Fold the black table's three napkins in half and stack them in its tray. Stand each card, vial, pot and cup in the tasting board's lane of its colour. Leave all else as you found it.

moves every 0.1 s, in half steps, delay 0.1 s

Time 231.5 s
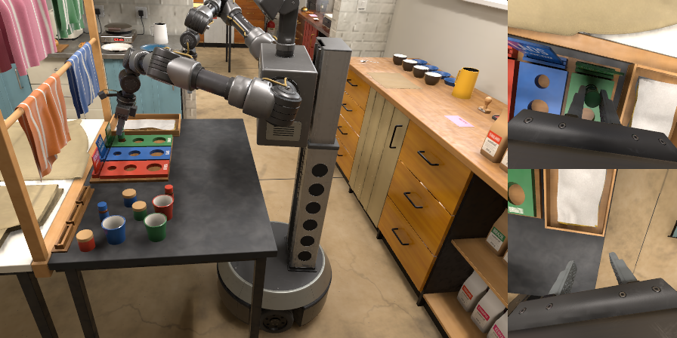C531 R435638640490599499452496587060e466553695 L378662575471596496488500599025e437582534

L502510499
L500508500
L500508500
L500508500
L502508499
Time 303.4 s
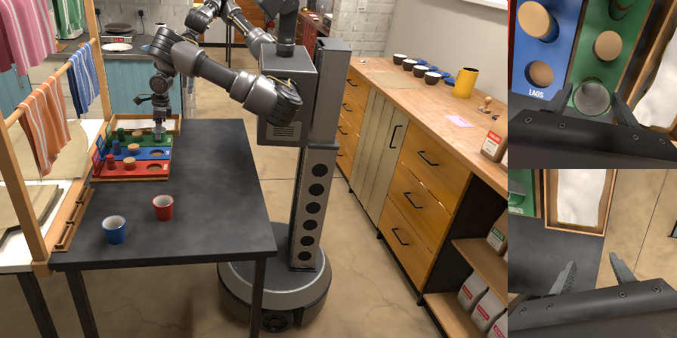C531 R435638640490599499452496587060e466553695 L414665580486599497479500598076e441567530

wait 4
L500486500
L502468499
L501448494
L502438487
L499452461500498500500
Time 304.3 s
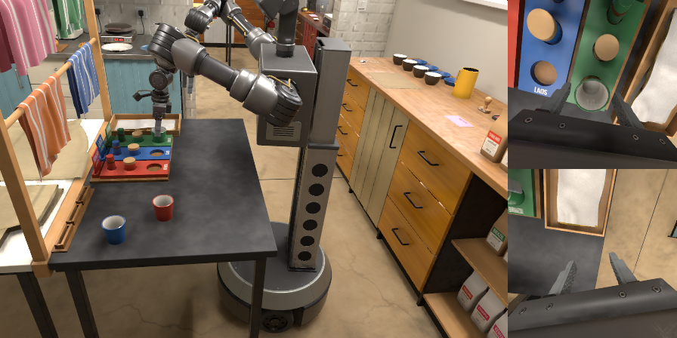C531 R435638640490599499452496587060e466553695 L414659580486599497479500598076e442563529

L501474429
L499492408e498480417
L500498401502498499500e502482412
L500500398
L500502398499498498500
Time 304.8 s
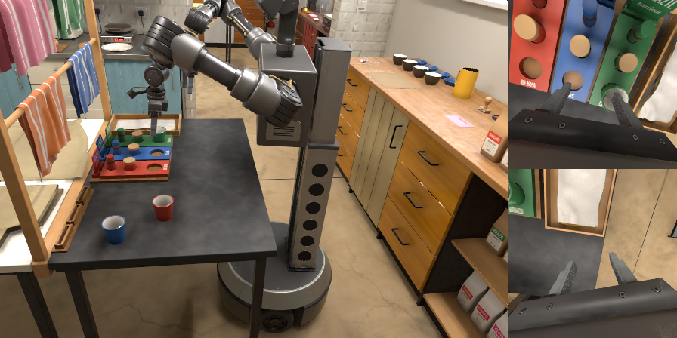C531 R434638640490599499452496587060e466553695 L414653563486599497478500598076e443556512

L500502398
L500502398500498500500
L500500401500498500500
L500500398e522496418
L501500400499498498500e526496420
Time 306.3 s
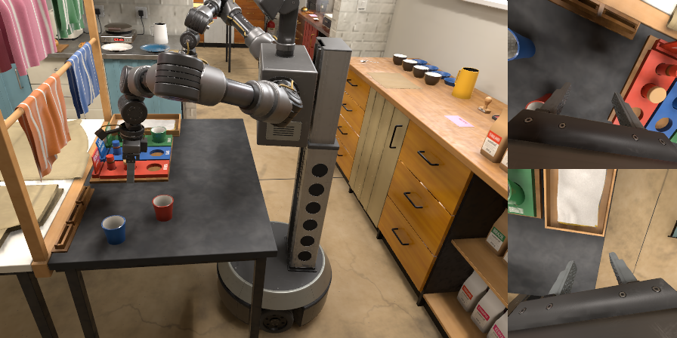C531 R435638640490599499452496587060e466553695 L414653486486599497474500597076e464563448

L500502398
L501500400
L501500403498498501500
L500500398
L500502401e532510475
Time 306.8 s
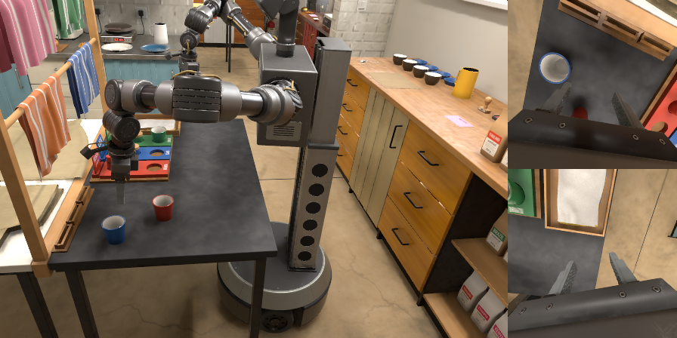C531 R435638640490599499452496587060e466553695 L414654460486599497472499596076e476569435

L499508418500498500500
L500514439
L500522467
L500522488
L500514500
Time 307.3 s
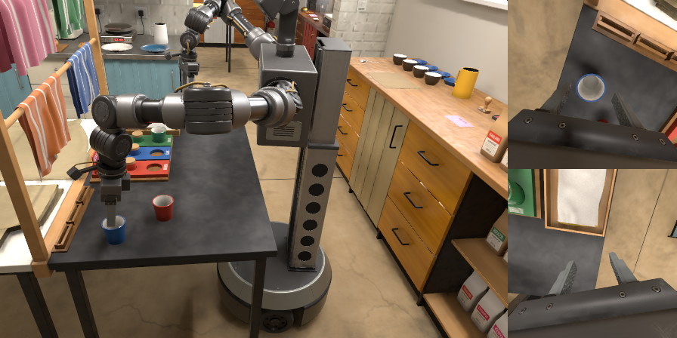C531 R435638640490599499452496587060e466553695 L414657442487599497471499596076e481573430

hold
L500500500
hold
hold
L501506502
L501512502
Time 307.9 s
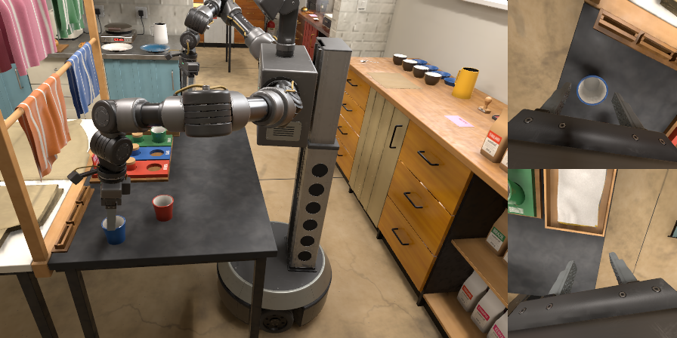C531 R435638640490599499452496587060e466553695 L414659441487599496471500596076e481574430

L499522503
L498528501e493524497
L500530500e494532494
L502530499e497528495
L502522499e498518497
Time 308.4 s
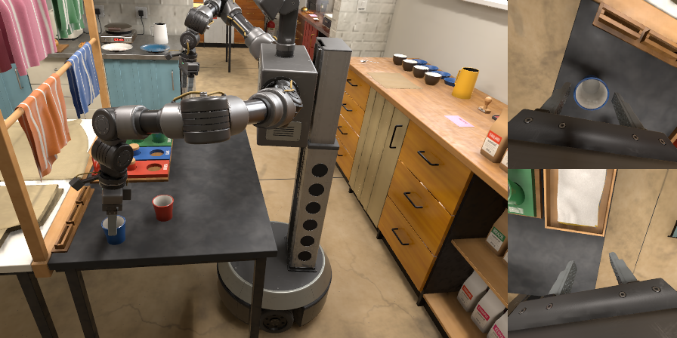C531 R435638640490599499452496587060e466553695 L414664442487599496471500596076e480578429

L501514502
hold
hold
L500500500
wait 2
L500500500500500500497
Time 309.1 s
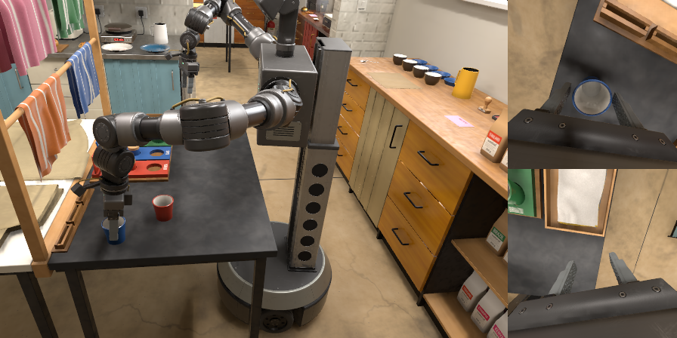C531 R435638640490599499452496587060e466553695 L414668442487599496471500596076e480581429

hold
hold
L500500500500500500497
hold
L500498500500500500497
hold
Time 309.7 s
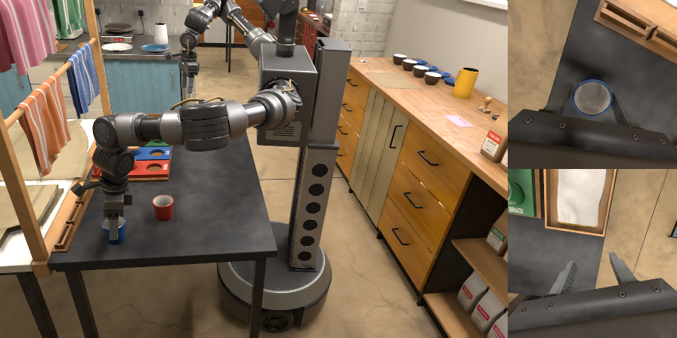C531 R435638640490599499452496587060e466553695 L414668442487599496471500596070e480581429

L500498500500500500497
L500500500
L500500500500500500497
hold
L500500500500500500497
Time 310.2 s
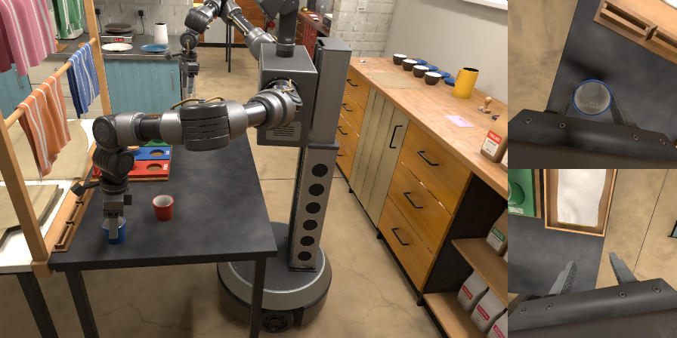C531 R435638640490599499452496587060e466553695 L414668442487599496471500596062e480581429

hold
L500500500500500500497
hold
L501500502500500500497
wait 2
L500500500
L500498500
L500488500
L500472500
L501450502
L501436506
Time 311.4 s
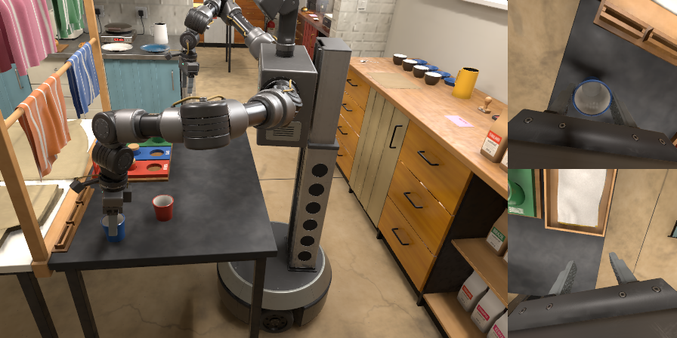C531 R435638640490599499452496587060e466553695 L414664442487599496471500596061e480580429

L503444527
L505460549500502500500
L507482571499504498500
L510492584499506498500e478480521
L509498591500506500500e474482523
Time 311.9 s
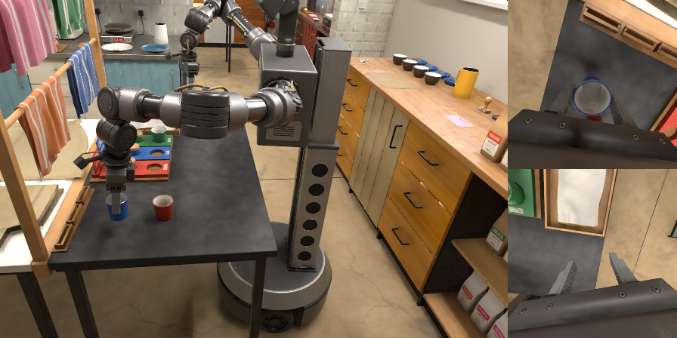C531 R435638640490599499452496587060e466553694 L415654453487599496473500596061e480575431

L510498592500506500500e471484525
L510500592e468486527
L512500591500504500500e463484535
L509500591502506499500e462484538
L509500591502506499500
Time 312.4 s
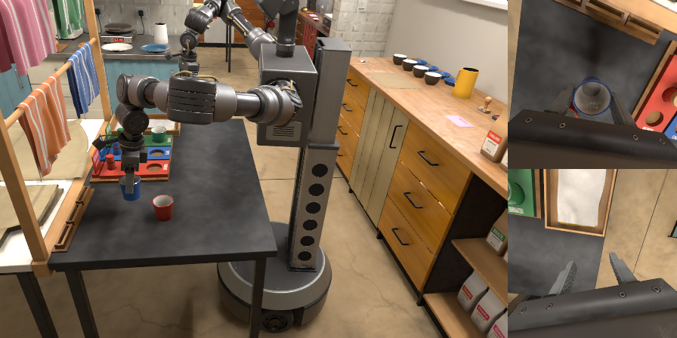C531 R435638640490599499452496587060e466553694 L418654476486599496477501597061e471570438

L509500591502506499500
L511498590500506500500
L511498590500506500500
L510498592
L508500592502504499500e458484564
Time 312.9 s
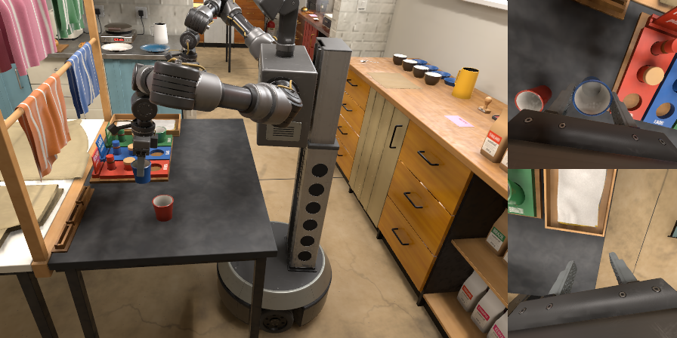C531 R435638640490599499452496587060e466553694 L420654499486599497482500598061e460567450

L507500590500504500500e458484569
L502498591500504500500e460486572
L498498591e460490576
L493500591e463492580
L492500590e466494582
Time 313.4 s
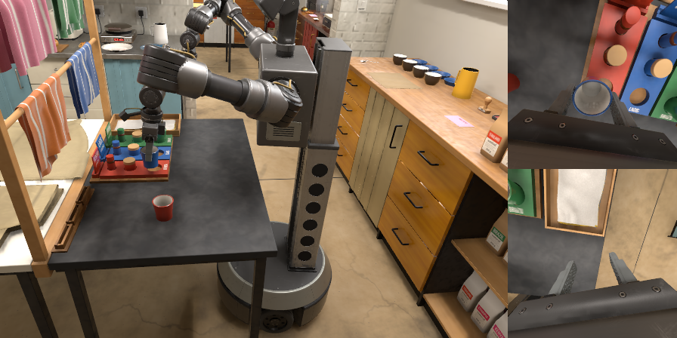C531 R435638640490599499452496587060e466554694 L421654522486599497484500599061e449564468

L491498591
L492498590
L493498591
L493502587
L492510571
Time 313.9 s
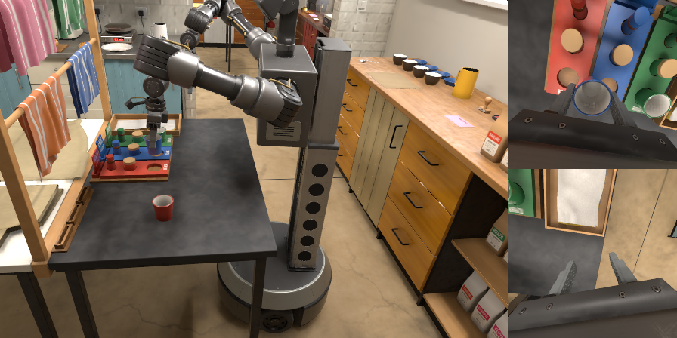C531 R435638640490599499452496587060e466553694 L419654545487599497484500599061e442563490

L495520548
L498526523
L500524504
L501514497
hold
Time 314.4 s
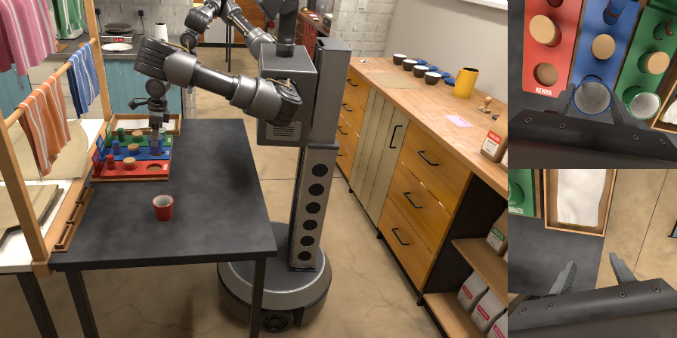C531 R435638640490599499452496587060e466553694 L418659554487599497484500599061e438567501

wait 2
L500502500
L500506500
L500508500
L500508500
L500508500
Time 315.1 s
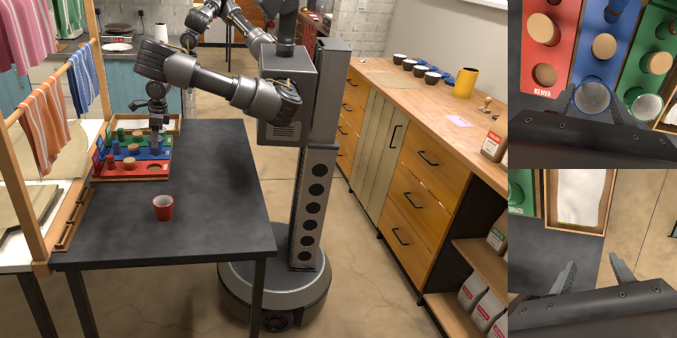C531 R435638640490599499452496587060e466553695 L418661554486599498484500599061e438568500

L500508500
L500508500
L503508501
L503506501
L500506500
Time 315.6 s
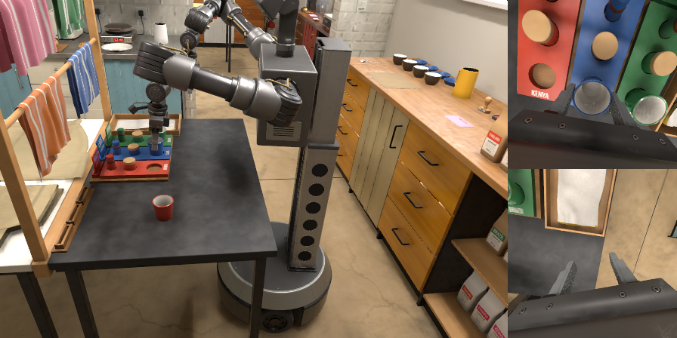C531 R435638640490599499452496587060e466553695 L418663554486599498484500599061e437570501

L500508500
L500508500e499502503
L500506500e500498504
hold
L500498500
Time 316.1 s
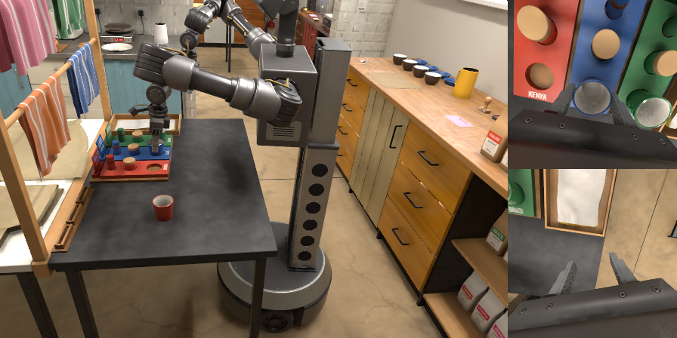C531 R435638640490599499452496587060e466553695 L418665554486599498484500599061e437571501

hold
hold
hold
hold
hold
L502500499500500500515
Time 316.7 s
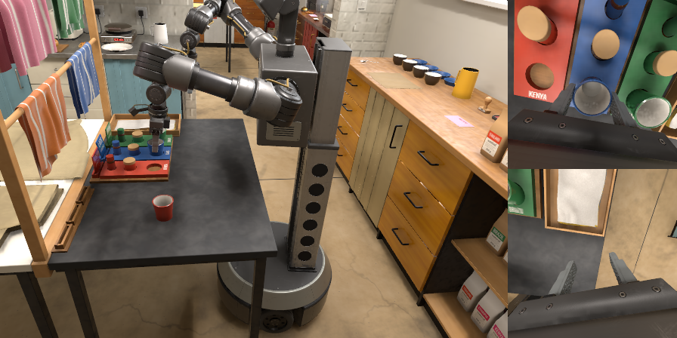C531 R435638640490599499452496587060e466553695 L418664554486599498484500599061e437570501

hold
hold
L500500500
hold
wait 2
L500484500
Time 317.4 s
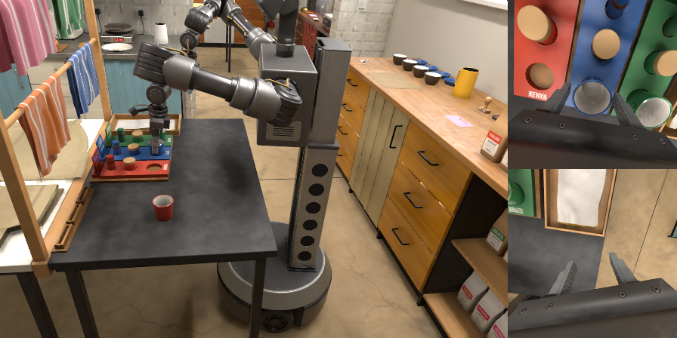C531 R435638640490599499452496587060e466553695 L418665554486599498484500599076e437570501

L500468500
L501446494
L505440485e521450485
L512452459500498500500e526446463
L520476431500496500500e526464436
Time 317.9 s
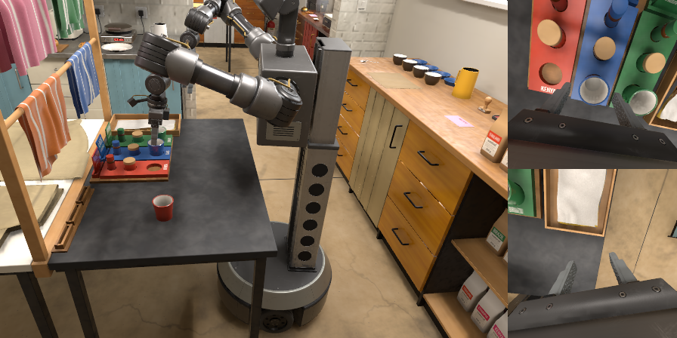C531 R435638640490599499452496587060e466553695 L418654552486599498484500599076e440564499

L526494409500496500500e524486414
L526500401500496500500e525496407
L527502400500496500500e529500407
L529502402500494500500e534502408
L529502402e541506406
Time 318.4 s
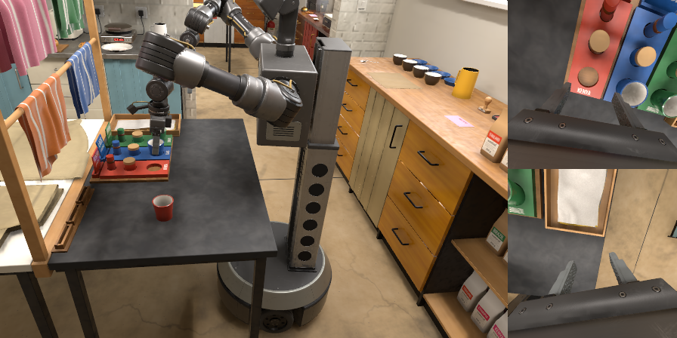C531 R435638640490599499452496587060e466553695 L425653529486599498480500598076e447559479

L529502402499496498500e544506409
L529502402499496498500
L529502402500494500500
L527502400500494500500
L529502402
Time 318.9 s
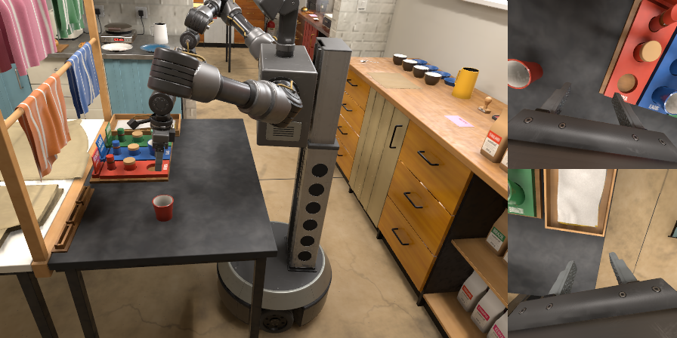C531 R435638640490599499452496587060e466554695 L432653504486599497476499597076e459561455

L527502400499496498500e571520421
L529502402499494498500e576522425
L529502402498494501500e579528430
L528504405498496501500e579534434
L523510420500496500500
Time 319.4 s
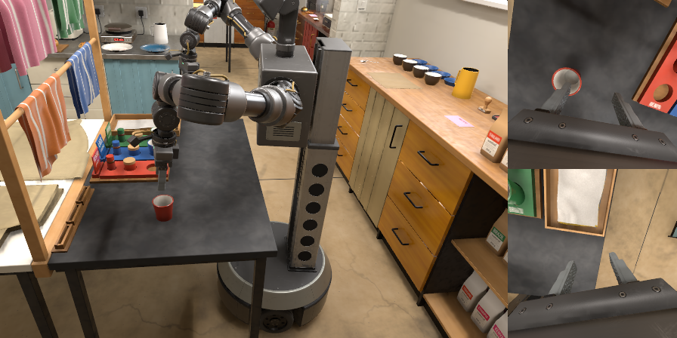C531 R435638640490599499452496587060e466554695 L439654479486599496472499596076e478568434

L519516439
L509522466
L502522487
L499516498
hold
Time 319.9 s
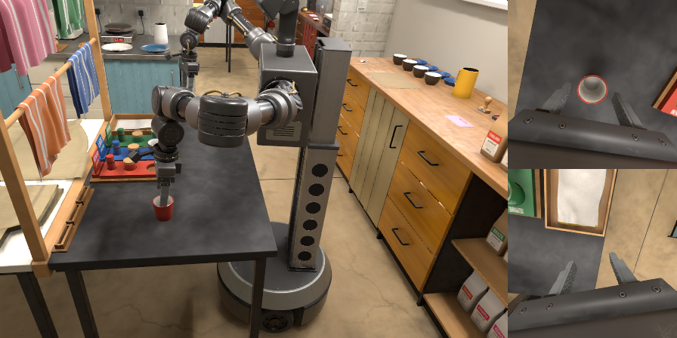C531 R435638640490599499452496587060e466553695 L442658468486599497471499596076e489576425

hold
hold
L500504500
L498512501
L498522501
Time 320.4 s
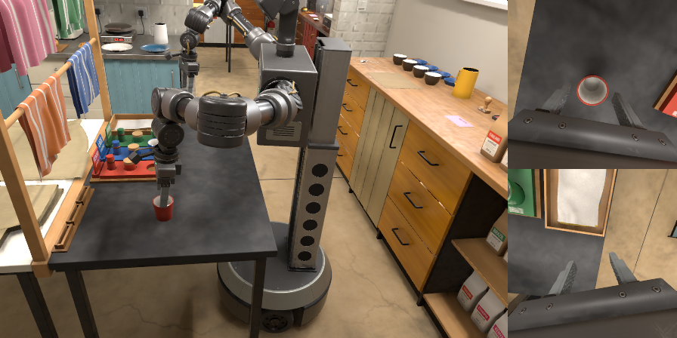C531 R435638640490599499452496587060e466553695 L442659468486599496471499596076e489576425

L497528499
L497530499
L500530500
L500522500
L500514500
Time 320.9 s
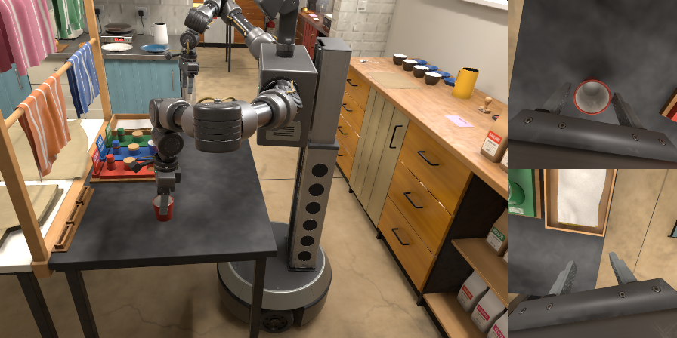C531 R435638640490599499452496587060e466553694 L442667468487599496471500596076e487579426

L500506500
hold
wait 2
L500500500500500500497
hold
hold
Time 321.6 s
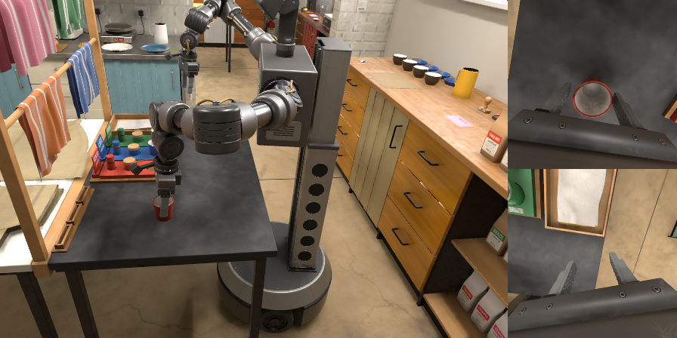C531 R435638640490599499452496587060e466553695 L442668468486599496471499596076e486580425

L500500500500500500497
hold
L500498500500500500497
hold
L500500500500500500497
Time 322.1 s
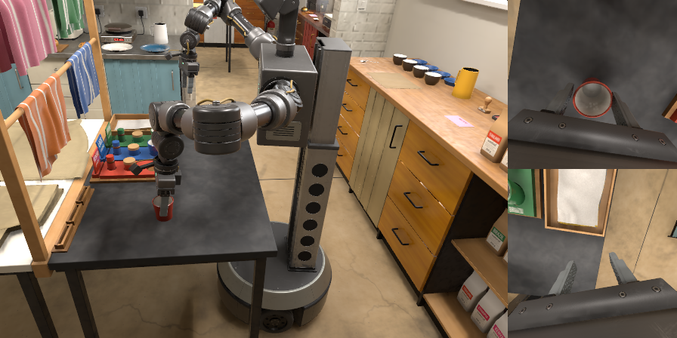C531 R435638640490599499452496587060e466553695 L442668468486599496471499596067e486580425

hold
L500500500500498500497
hold
L501500502500500500497
hold
L501500502500500500497
hold
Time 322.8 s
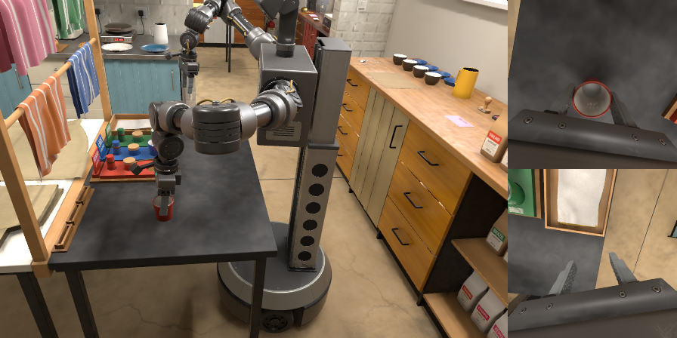C531 R435638640490599499452496587060e466553695 L442668468486599496470500595061e486580425

L500500500500500500497
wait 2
L500486500
L500472500
L500452500e511472503
L499440506
L493446526500502500500
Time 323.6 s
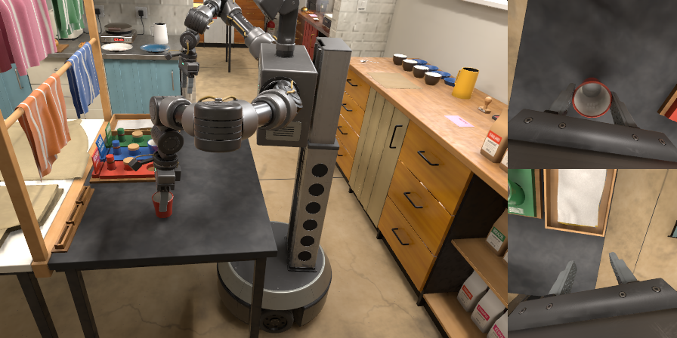C531 R435638640490599499452496587060e466553695 L442663468486599496470500595061e487578426

L485464547499504498500
L477482566499506498500
L472494576500506500500
L473498581
L472498583500504500500e431470567
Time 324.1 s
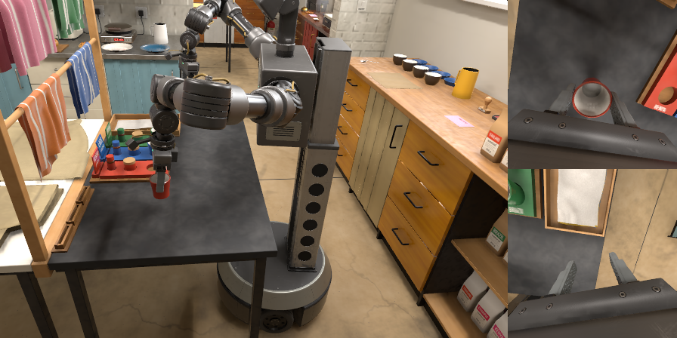C531 R434638640490599499452496587060e466553694 L438655480487599496473500596061e478569434

L474498582500506500500e435472569
L472498583500506500500e439478569
L472498583501506502500e444484568
L474500582501506502500e447488571
L474498582500506500500e449490574
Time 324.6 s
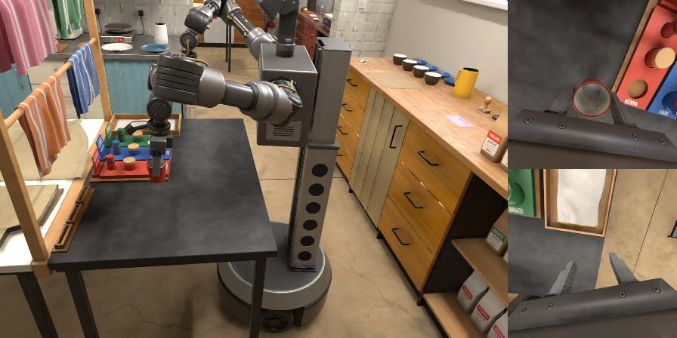C531 R435638640490599499452496587060e466553694 L430655501486599496478500597061e461563451

L474498582502506499500e456492572
L472498583500506500500e458492573
L474500580501506502500e463496573
L481510564
L484518543500502500500
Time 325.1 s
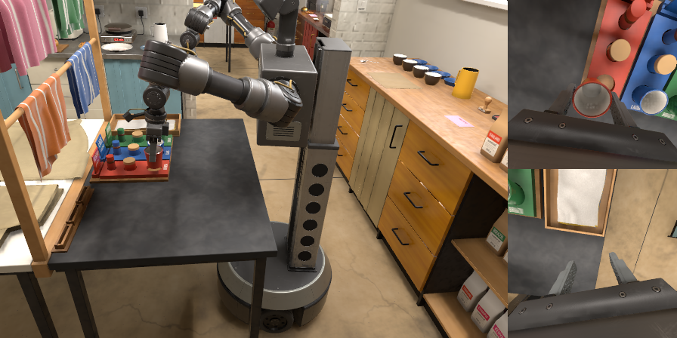C531 R435638640490599499452496587060e466553694 L423655522486599497483500599061e449561471

L492524521
L497522507
L500512500
L502504499
hold
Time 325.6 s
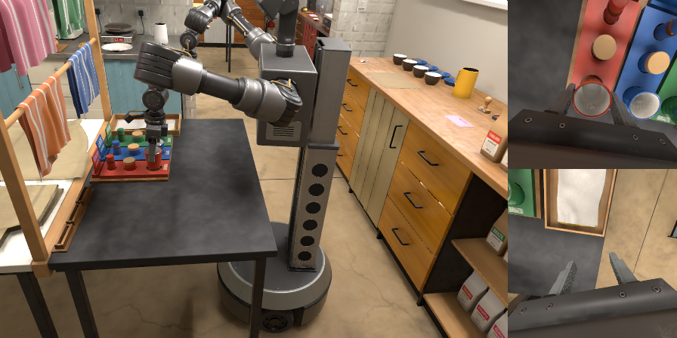C531 R435638640490599499452496587060e466553695 L421659528486599497484500599061e445564477

hold
hold
L500500500
L500504500
L498506501
L497508499
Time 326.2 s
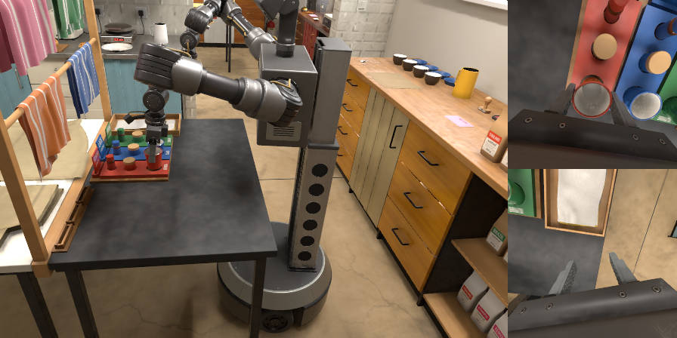C531 R435638640490599499452496587060e466553695 L421660528486599497484500599061e445565477

L499508498
L502508499
L500506500
L500508500
L500508500
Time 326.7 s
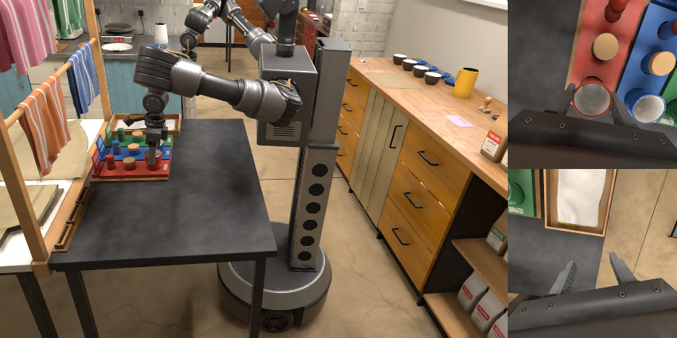C531 R435638640490599499452496587060e466553695 L421662528486599497484500599061e444566477

L503508501
L501508502
L500508500
L500506500
hold
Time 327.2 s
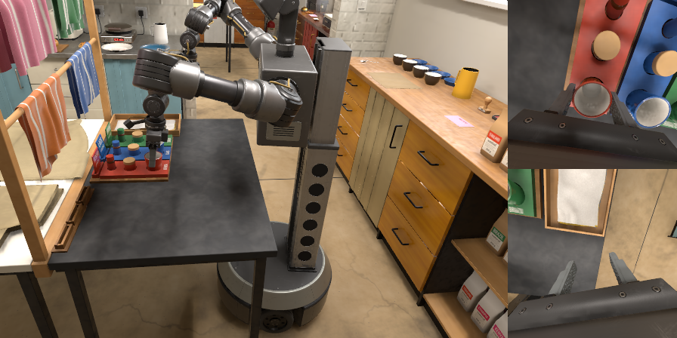C531 R435638640490599499452496587060e466553695 L421665528486599497484500599061e443568477

hold
L500500500
hold
hold
L500500500500500500515
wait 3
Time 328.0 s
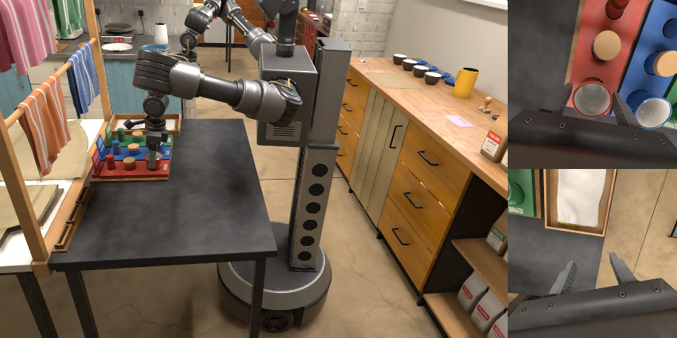C531 R435638640490599499452496587060e466553695 L421665528486599497484500599076e443569477

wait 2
L502490499
L503478501
L503460501
L503446501
L506438499501500502500e525452494
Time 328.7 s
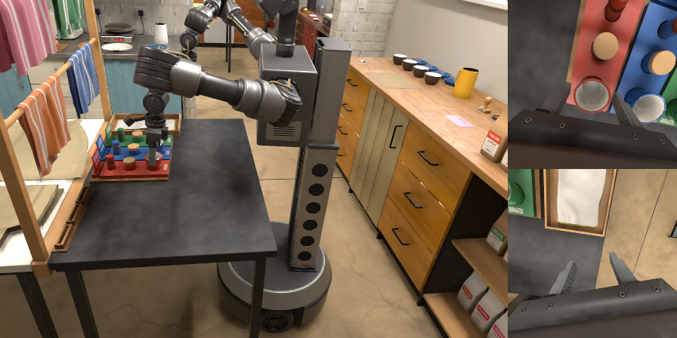C531 R435638640490599499452496587060e466553695 L421661528486599497484500599076e445566477

L512436500500500504508
L522442498498500513500
L531448497495500522516
L539454495495500529500
L540456496495502529506e532440520
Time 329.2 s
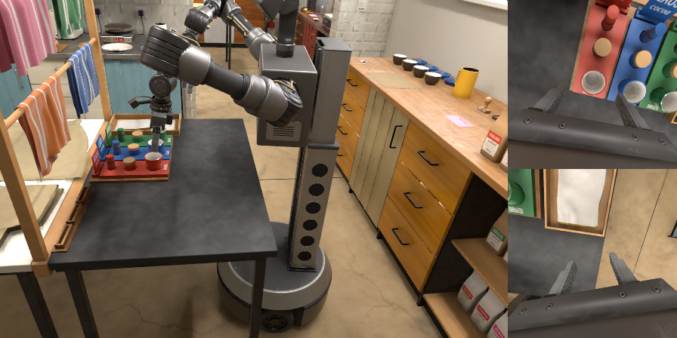C531 R435638640490599499452496587060e466553695 L425646527477597496484500599092e451554475

L537460496495502526500e534438528
L533466496497500521500e537434536
L525476499498500515500e544426548
L516484499499500510500e552424553
Le538450538
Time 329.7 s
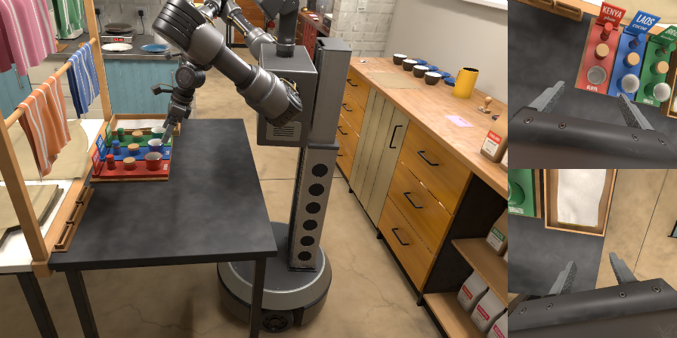C531 R435638640490599499452496587060e466553695 L434637527457590494484500599098e460537483

L502496499498500501503
L499500498
hold
hold
hold
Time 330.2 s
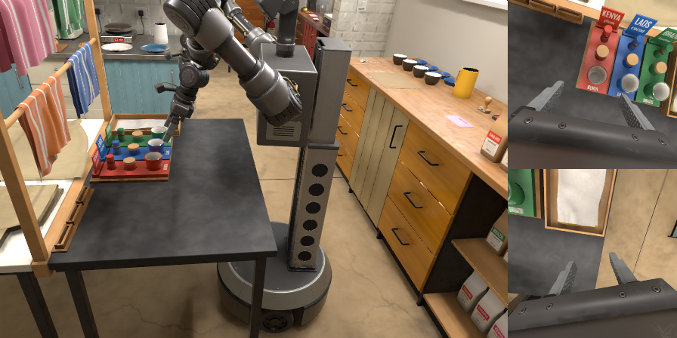C531 R434638640490599499452496587060e466553694 L435636526455589493484500599101e465531488

hold
hold
hold
hold
hold
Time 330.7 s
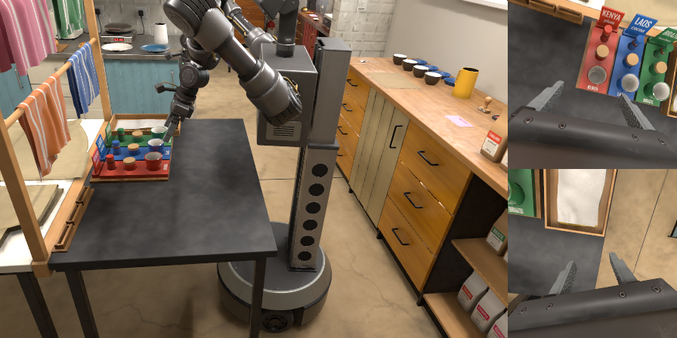C531 R435638640490599499452496587060e466553695 L435636526455589493484500599101e465531488

hold
hold
hold
hold
hold
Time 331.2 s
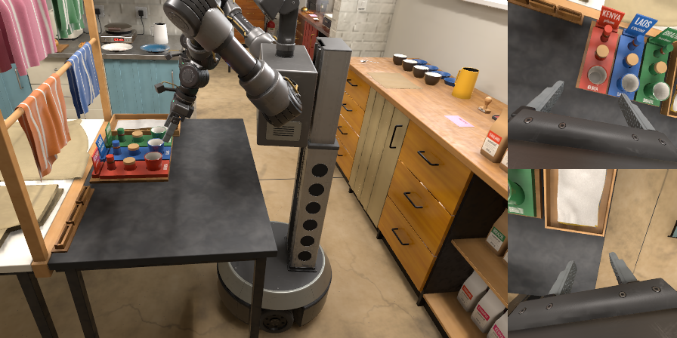C531 R435638640490599499452496587060e466553695 L435636526455589493484500599101e465531488

done
